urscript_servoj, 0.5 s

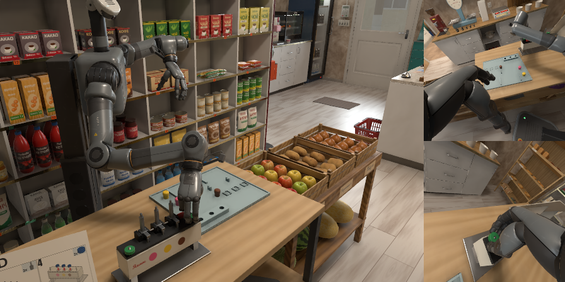R joints -6 38 20 98 1 -104 88, 355 -654 996, 1 -1 -100, -33 -94 0, 19, tips 15 30 123, 25 65 124, 6 66 124, -13 40 58. L joints 79 64 -59 127 -81 64 -136, 320 -35 1219, -36 -11 -92, -69 69 19, 96, tips 17 13 122, 29 -106 123, 6 -107 125, -18 -107 121. Torso joints 781. Base. Camera 261 -1512 1616, 16 90 -40, 99 -17 0
servoj([-0.1113, 0.6622, 0.3548, 1.7071, 0.0102, -1.8071, 1.5289]) # right
rq_move(205) # right
set_thumb([0.015, 0.030, 0.123]) # right
set_index([0.025, 0.065, 0.124]) # right
set_middle([0.006, 0.066, 0.124]) # right
set_ring([-0.013, 0.040, 0.058]) # right
servoj([1.3843, 1.1223, -1.0238, 2.2203, -1.4144, 1.1256, -2.3663]) # left
rq_move(0) # left
set_thumb([0.017, 0.013, 0.122]) # left
set_index([0.029, -0.106, 0.123]) # left
set_middle([0.006, -0.107, 0.125]) # left
set_ring([-0.018, -0.107, 0.121]) # left
set_torso([0.781])
set_base([0.000, 0.000, 0.0000])

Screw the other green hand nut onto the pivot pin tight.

servoj([-0.2439, 0.6945, 0.3765, 1.8080, 0.1103, -1.6209, 1.3199]) # right
rq_move(188) # right
set_thumb([0.015, 0.027, 0.123]) # right
set_index([0.025, 0.068, 0.124]) # right
set_middle([0.006, 0.069, 0.124]) # right
set_ring([-0.013, 0.040, 0.059]) # right
servoj([1.3844, 1.1205, -1.0246, 2.2194, -1.4151, 1.1254, -2.3655]) # left
set_base([0.000, 0.000, -0.0002])
